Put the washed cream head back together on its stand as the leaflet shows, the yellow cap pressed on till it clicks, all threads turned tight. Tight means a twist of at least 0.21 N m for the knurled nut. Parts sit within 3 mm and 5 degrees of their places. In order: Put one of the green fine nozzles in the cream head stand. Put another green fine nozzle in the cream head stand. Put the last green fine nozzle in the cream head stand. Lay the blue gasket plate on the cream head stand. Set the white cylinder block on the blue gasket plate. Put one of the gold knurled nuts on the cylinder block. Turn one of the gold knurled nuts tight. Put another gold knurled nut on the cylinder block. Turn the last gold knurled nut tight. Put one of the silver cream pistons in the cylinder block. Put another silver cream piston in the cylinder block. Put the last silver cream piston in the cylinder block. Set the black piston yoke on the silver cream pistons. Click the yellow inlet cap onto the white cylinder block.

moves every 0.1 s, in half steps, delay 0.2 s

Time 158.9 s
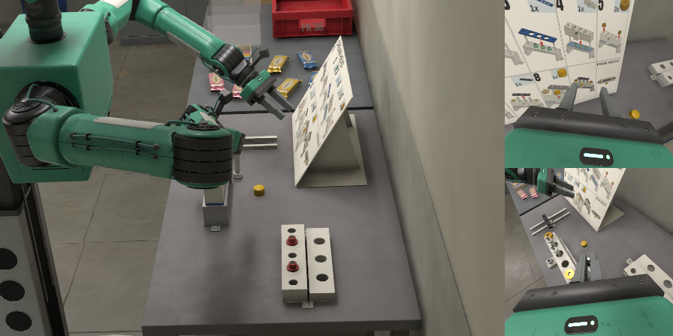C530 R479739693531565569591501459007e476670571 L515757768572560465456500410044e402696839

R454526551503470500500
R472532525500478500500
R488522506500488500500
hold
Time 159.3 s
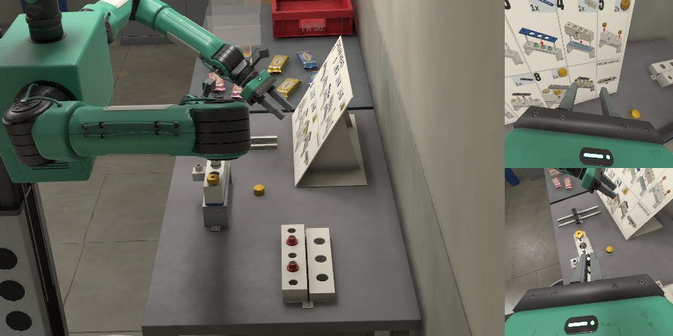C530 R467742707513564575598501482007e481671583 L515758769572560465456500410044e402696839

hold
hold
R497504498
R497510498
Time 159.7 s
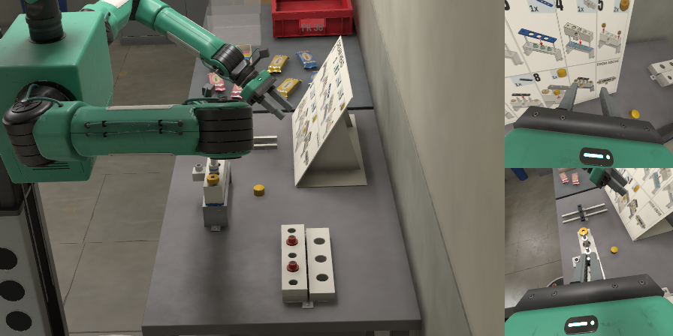C530 R466744707510564576599501486007e481671583 L515757768572560465456500410044e402696839

R497516498
R500520497
R500532497
R497544498
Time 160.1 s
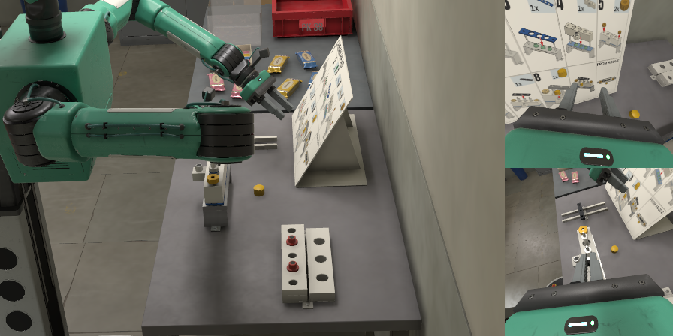C530 R466747708510564576599501486007e482675583 L515757768572560465456500410044e402696839

R498544499
R498538499
R498534499
R498532499
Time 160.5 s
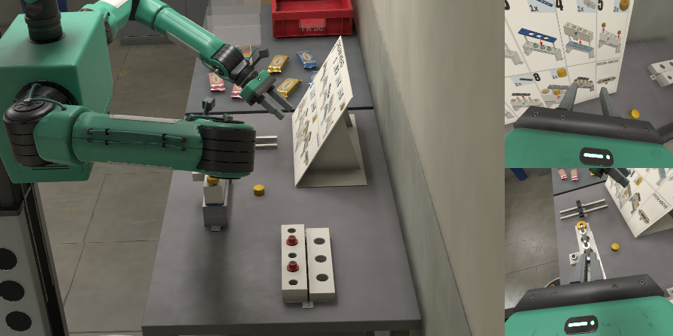C530 R466754707511564576599500486007e482682583 L514757768572560465456500410044e402696839

R498524499
hold
R498508499
R498502499
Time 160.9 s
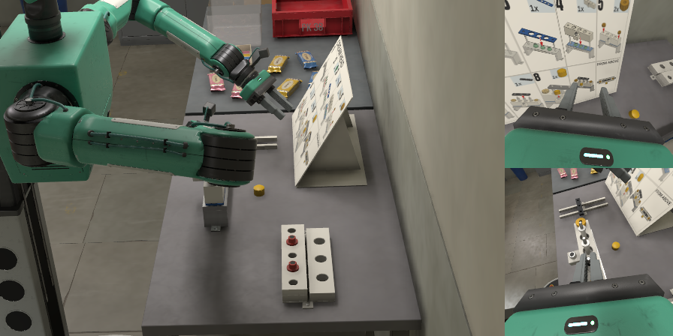C530 R466756707511563577599500486007e482685583 L514757768572559465456500410044e402696839

R498500499
hold
hold
hold
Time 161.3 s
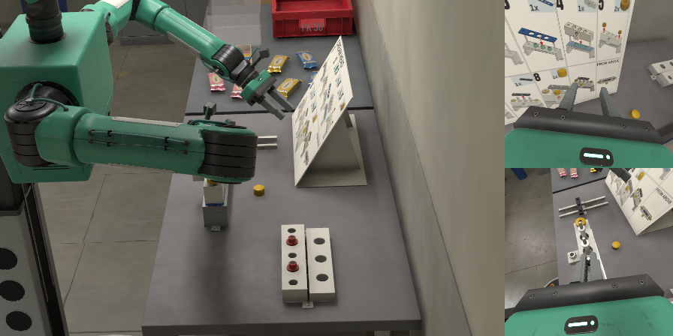C530 R466756708510564576599501486007e482684583 L515758769572560465456500410044e402696839

R497508498
R497516498
R497524498
R498530499
R498530499
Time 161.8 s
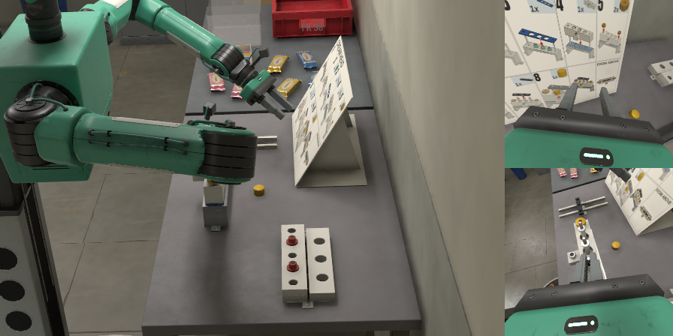C530 R466756708511563577599500486007e482686583 L514757768572559465456500410044e402696839

R498528499
R498516499
R498504499e505484514
R498502499e504484515
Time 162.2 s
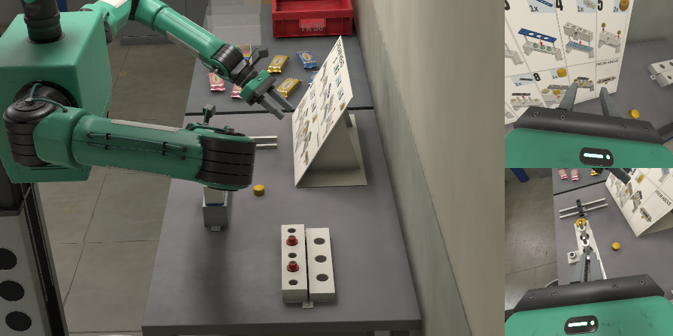C530 R466756707511562578599500486007e482686582 L514757768572560465456500410044e403696839

Re503488512
hold
hold
R497508498
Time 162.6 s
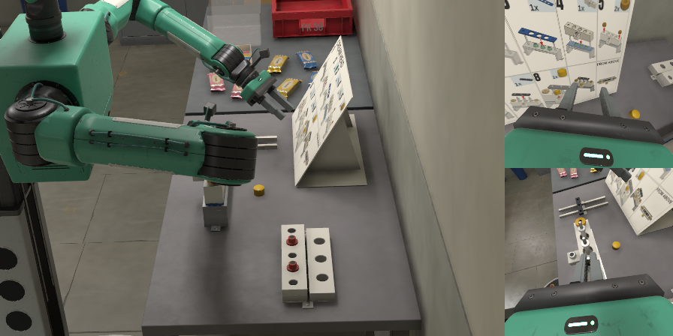C530 R466756708510564576599501486007e482685583 L515758769572560465456500410044e402696839

R497516498
R498524496
R500530497
R498538499
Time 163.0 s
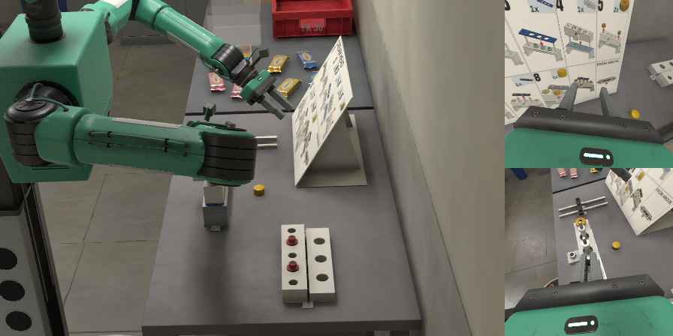C530 R466756708511563577599500486007e482686582 L514757768572559465456500410044e402696839

R498544499
hold
R500542500
R500526500
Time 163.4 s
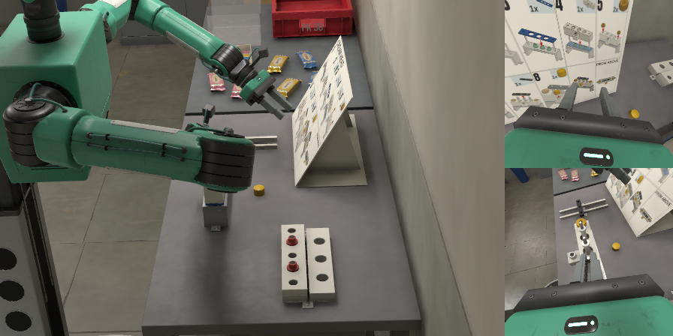C530 R466756707511561578599500486007e481688581 L514757768572559465456500410044e403696839

R498510499
R498506499
hold
hold
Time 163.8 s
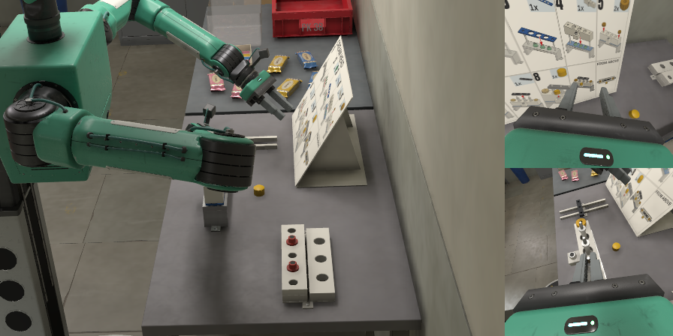C530 R466756708511563577599501486007e482685583 L515758769572560465456500410044e403697839

hold
R497506498497500500540 L486492505502510501500
R497506498497500500540 L473486513502520501500
R498506499497500500530 L466492520502524501500
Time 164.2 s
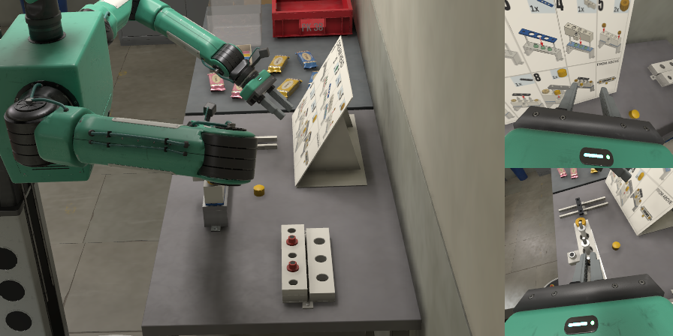C530 R466756708511563577599501486008e482685583 L514757768572560464455500410044e402695839

R498498499 L463502520500524500500
L463508520500524500500
L462512522502526501500
L461516524502528501500
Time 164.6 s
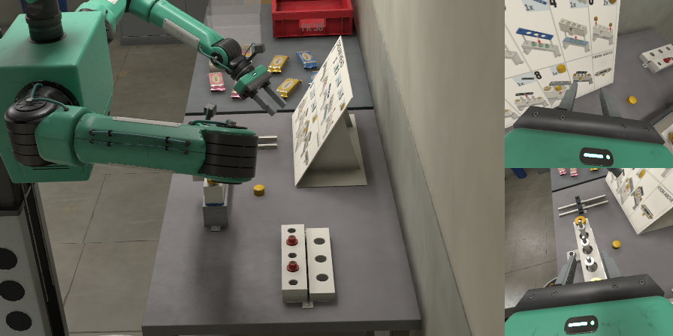C530 R466757708510565576599501486050e482684584 L508757773565561453441500419044e396688840

L458518524500530500500
L457518526500530500500
R497488490500502500500e497496490 L445526532502538501500
R496470478e491480479 L431536541502548501500
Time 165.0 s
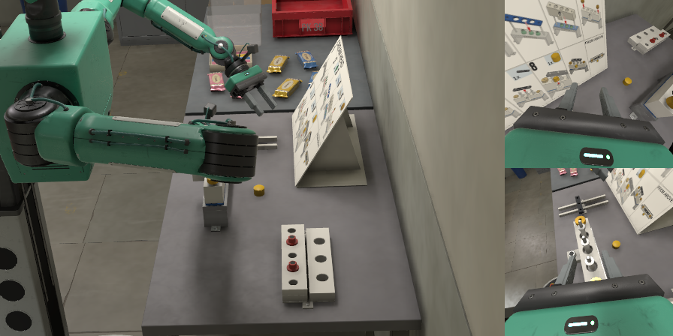C530 R466757708510565576599501486050e482684584 L499761779553562442426501432044e392684840

R504466461500508500500e484476457 L423540548503554500500
R513472445501516498500e476488441 L422544550503556500500
R525486424503524500500e463506422 L423550546502554501500
R537494408503528500500e450514405 L426556541503554502500
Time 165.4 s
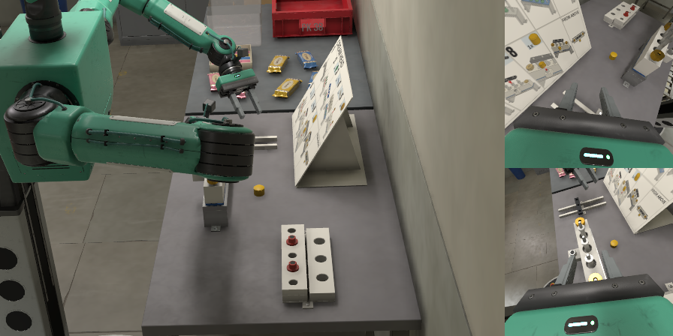C530 R467752702514565575598501481050e479681575 L485769789530563429408501462044e391684840

R544502398503532500500e439524400 L442552530504546501500
R548506396501534498500e434526403 L461544514503534500500
R548510396500534500500 L479530502502520501500
R546510398501534498500 L493512500502508501500
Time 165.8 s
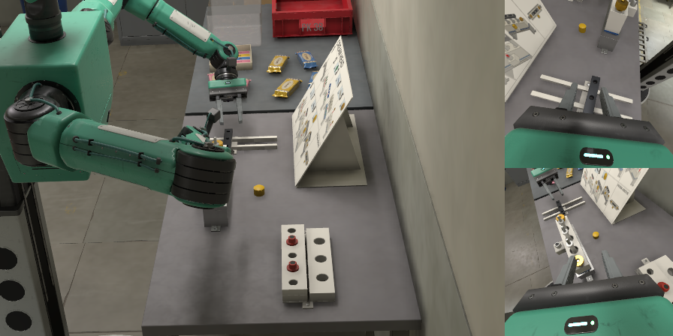C530 R474751686527563572593501464050e470684559 L473778796506564423400501493044e394688840

R545510399501534498500
R546512398501532498500
R546512398501532498500 L497498498
R546514398501534498500
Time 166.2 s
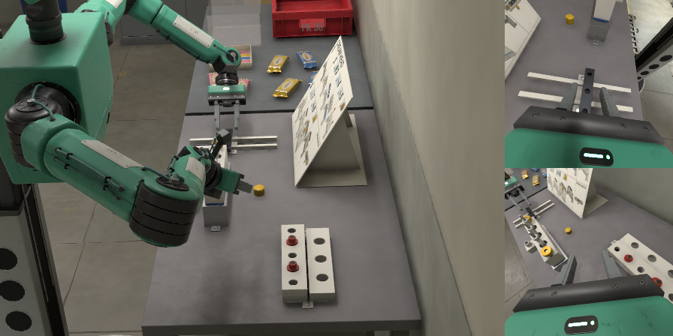C530 R486753661547563562580501439050e451689538 L471782797499565424400500501044e396691840

R546512398501534498500
R545512397501534498500
R546512395501534498500
R544512398501532498500
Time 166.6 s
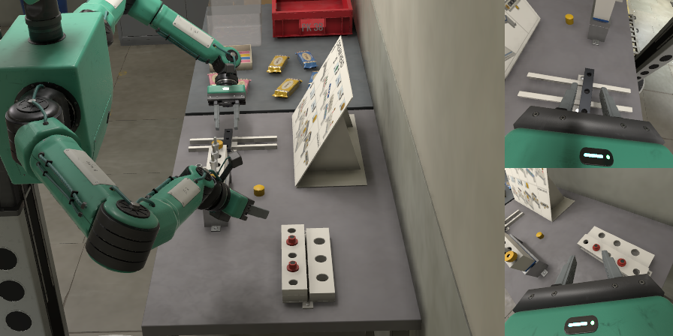C530 R495756642559562551565501424050e439690529 L470782797499565424400500501044e396691840

R538508414501528498500
R526504433501522498500
R514502461
R504500484500504500500
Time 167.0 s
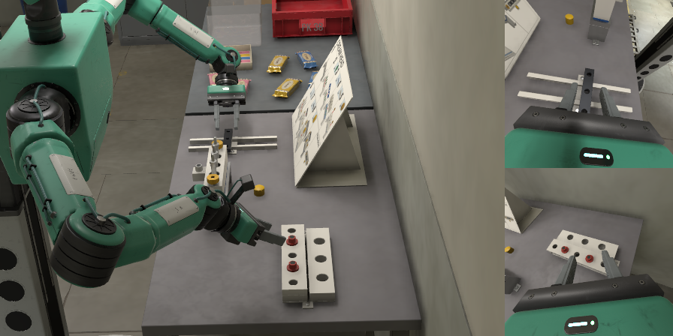C530 R505759619571561536544501410050e425692523 L470782796499565424400500501044e396691840

hold
hold
hold
R498498499
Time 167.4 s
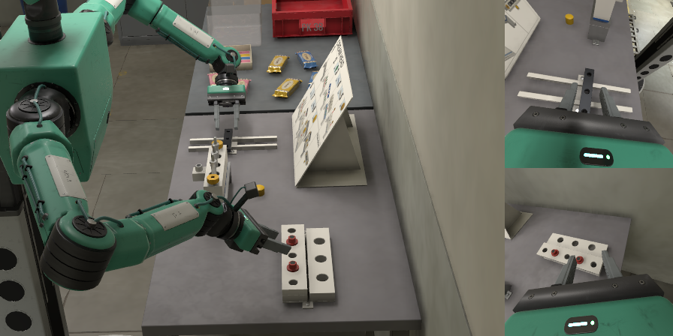C530 R506759616572561533541501409050e424691522 L470782796499565424400500501044e396691840

hold
L500498497
hold
L500498497
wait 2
L497518493
L498536486
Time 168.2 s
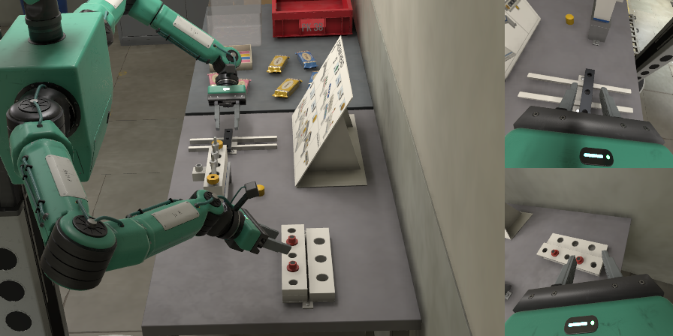C530 R506759616572561533541501409050e424691522 L471782796499565424400500501044e396691840

L498540486
L498528489
L497514493
hold
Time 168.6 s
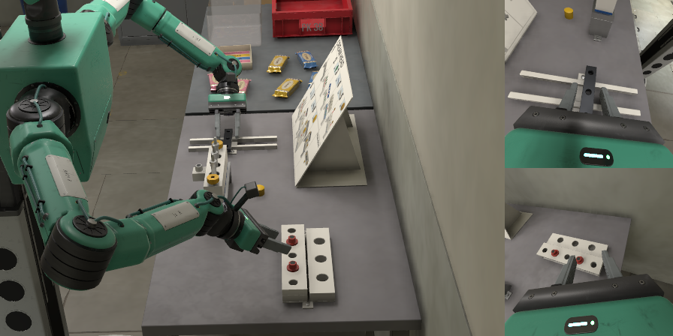C530 R506759616572561533541501409050e424691522 L471790794499565424400500502044e399695839

hold
hold
L498498499500500500460
L498498499500500500460
L498498499501500498471
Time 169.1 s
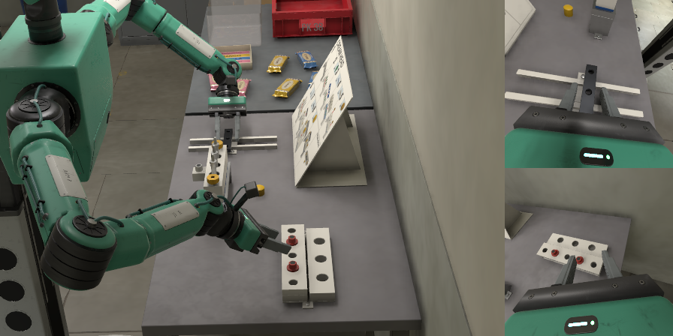C530 R506759616572561533541501409050e424691522 L471790794499565424400500501040e399696839

hold
L498486496500500500500
L500464493
L505442479
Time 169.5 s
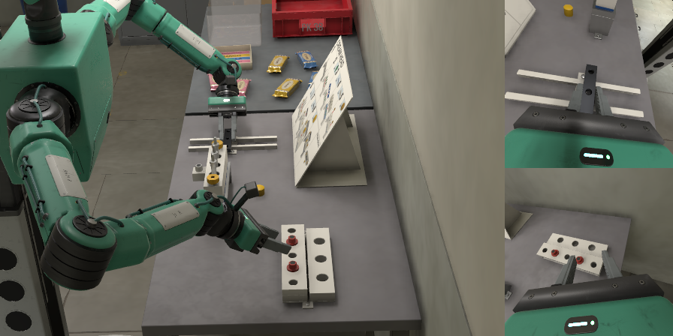C530 R506759616572561533541501409050e424691522 L471790793499565424400501501023e399695839

L512426457
L518424437
L521430424
L522436415
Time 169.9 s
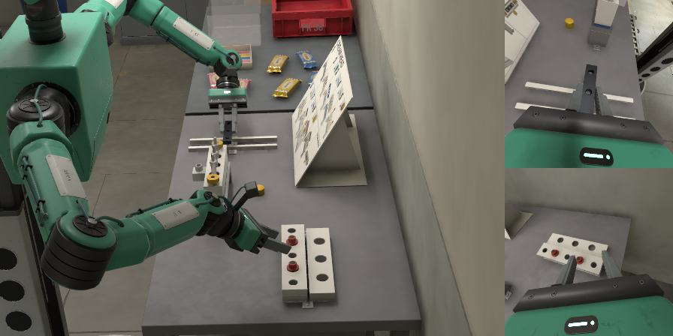C530 R506759616572561533541501409050e424691522 L473778787499565424400500501023e396690840

L520440411
L515444410
L509448408e524508498
L502450405
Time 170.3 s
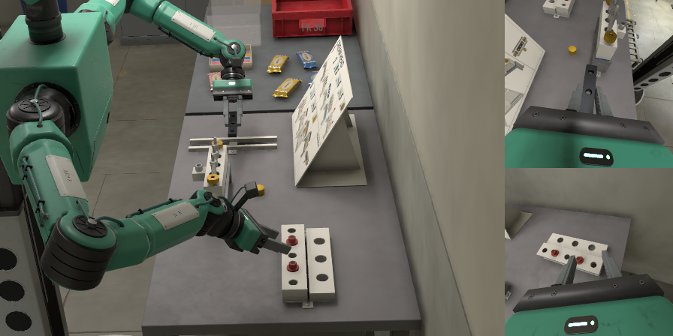C530 R506759616572561533541501409050e424691522 L477766772499565424400500501023e398691840

L495452405
L485456405
L480454404
L473458404
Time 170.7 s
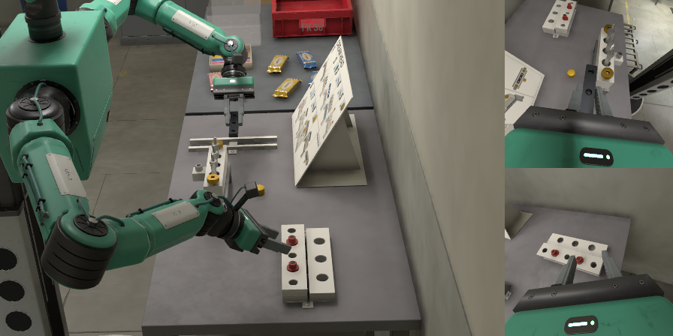C530 R506759616572561533541501409050e424691522 L478755749499565424400500501023e404694839

L466464407
L464472410
L461482413e544522487
L466498431
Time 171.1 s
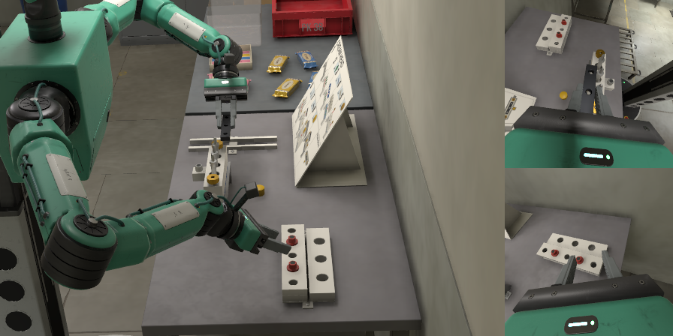C530 R506759616572561533541501409050e424691522 L473748731499565424400500501023e408697838

L477514456
L486518478
L493510493
hold
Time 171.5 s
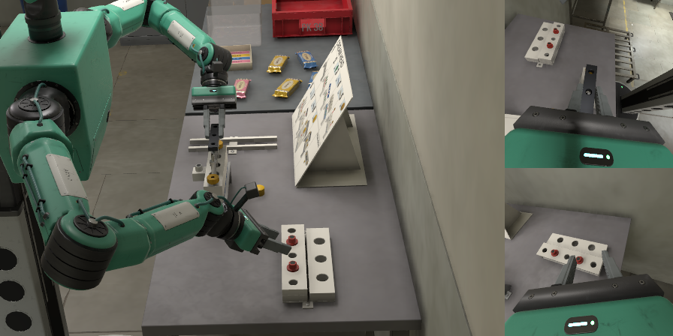C530 R506759616572561533541501409050e424691522 L467748716499565424400500501023e416702835

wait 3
L499498502
hold
L499500502
hold
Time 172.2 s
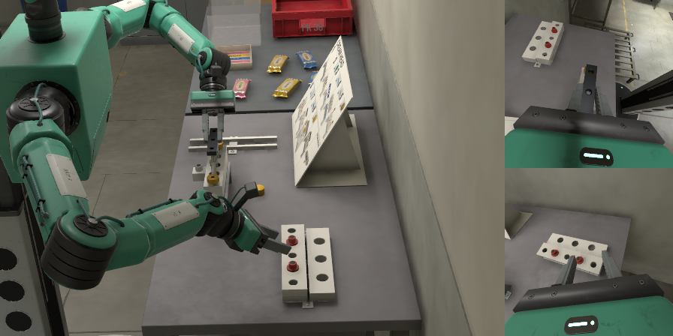C530 R506759616572561533541501409050e424691522 L466749716499564424400500501023e417702835

hold
hold
L497502500498500499500
L497506500
L499510502
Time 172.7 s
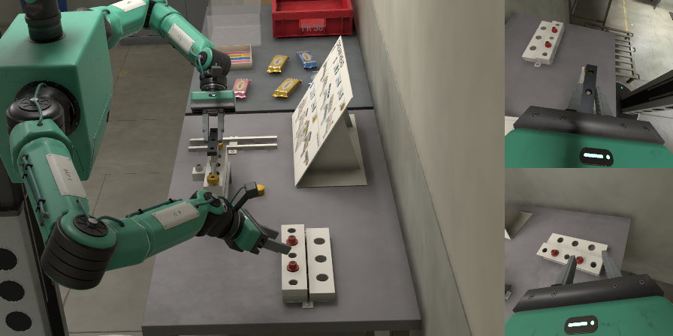C530 R506759616572561533541501409050e424691522 L467749716499564423400501501023e416702835

L497514500
L497516500
L497516500
L497516500
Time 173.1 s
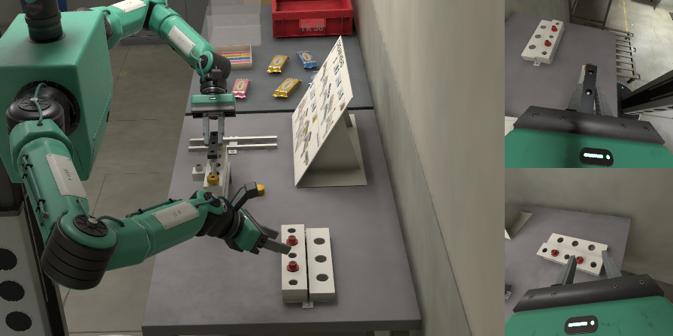C530 R506759616572561533541501409050e424691522 L466753716499564423400501501023e416703835

L497514500
L498508499
hold
hold
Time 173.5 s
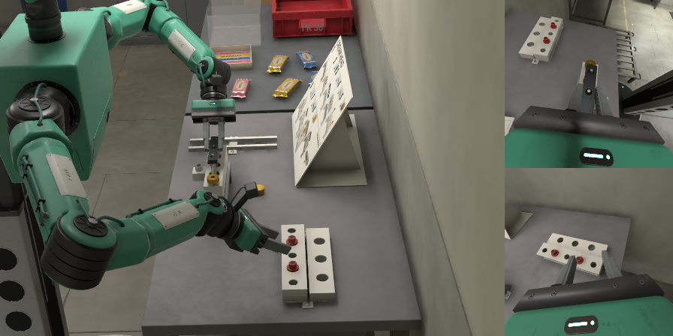C530 R506759616572561533541501409050e424691522 L466755716499564423400501501023e416704835

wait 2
R502492518500496500500 L497500500500500500540
R505486541499490502500 L497500500500500500540
R510490569498482503500 L499500502500500500540
R512502590496478505500 L499500502500500500524
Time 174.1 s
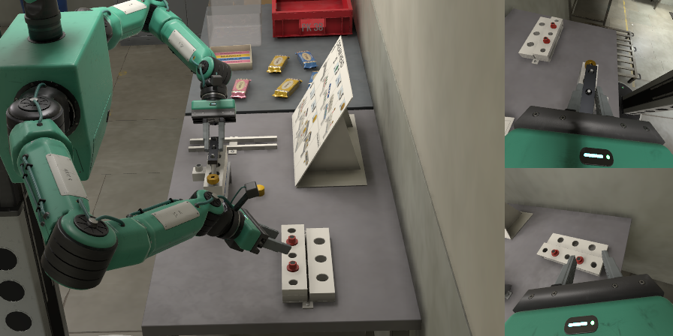C530 R507758619571561535543501410050e428690524 L466755716499564423400501501045e416704835

R511510604495474506500
R511516609495472506500 L499494502
R507520611496472505500e598492573 L498476506
R503520608495474504500 L501458513500496500500
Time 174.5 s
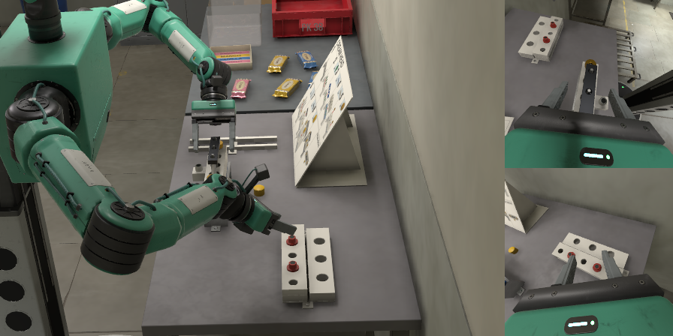C530 R510759638562565544558501418050e447690535 L467756716499564423400500501079e416704835

R498522609495472504500 L511450523500486500500
R494524607495472504500 L525454533498474499500
R489524608495472504500 L547466551498464499500
R484526607494472505500 L564480568498456499500
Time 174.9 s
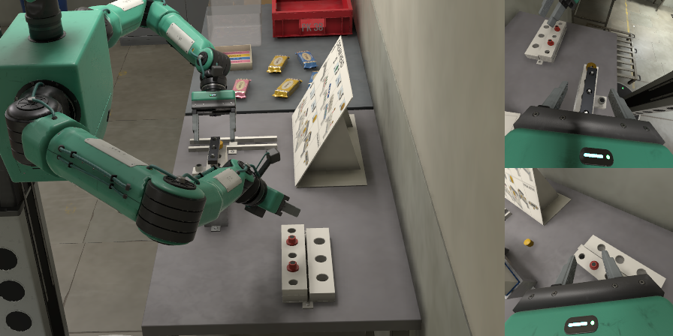C530 R510764661550568554573500432050e465688552 L468748720504564423400500495079e411698837

R480526606494472505500 L576496577497452500500
R477528604495472504500 L580504580498450499500
R472528601495474504500 L580512580498450499500
R468528600493472503500 L579514582497448498500
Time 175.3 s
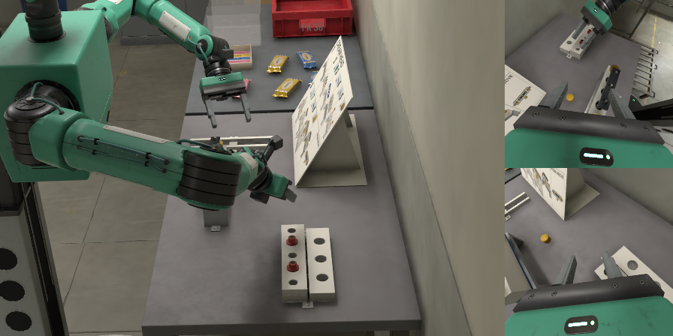C530 R507770685536572559585501448050e479685574 L483745735529562427407500463079e402691839

R464528598493472503500e534486621 L578520580498448496500
R460532597493472503500e526488622 L576524579500450497500e503508500
R459536594493474503500e518482629 L574530578500450497500e514508498
R463534589494474501500 L569534575500450497500
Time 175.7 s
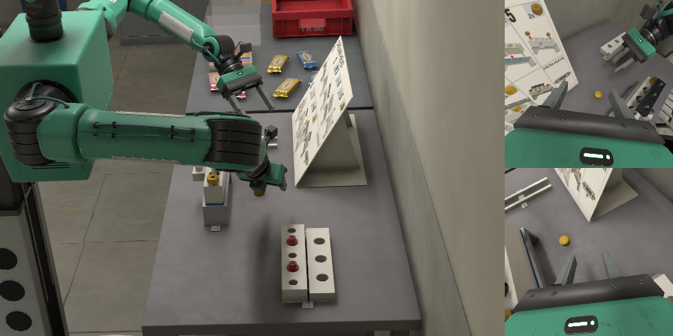C530 R501777707521576562594501466050e486682599 L500749752554561442427500432079e399691840

R469538567494478501500 L551538556498460499500
R479528546497484500500 L535530537500472500500
R488514521 L517516517501484498500
hold
